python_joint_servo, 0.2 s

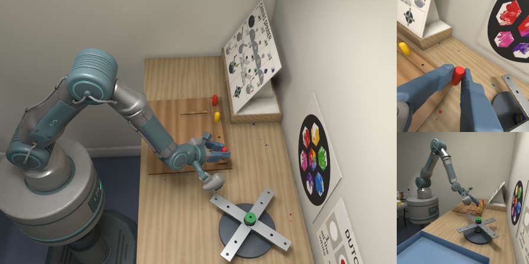R joints 3 34 124 134 37 20, 647 73 144, 71 40 -58, 48 -88 -1, 20. Torso joints 263. Base. Camera 547 -657 1260, 0 60 -80, 100 0 0
arm.servo_j([0.059, 0.597, 2.159, 2.333, 0.653, 0.354])
arm.gripper.move(0.020)
torso.move(0.263)
base.move(0.000, 0.000, 0.000)

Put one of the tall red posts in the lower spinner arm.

arm.servo_j([0.153, 0.575, 2.169, 2.362, 0.624, 0.353])
arm.gripper.move(0.000)
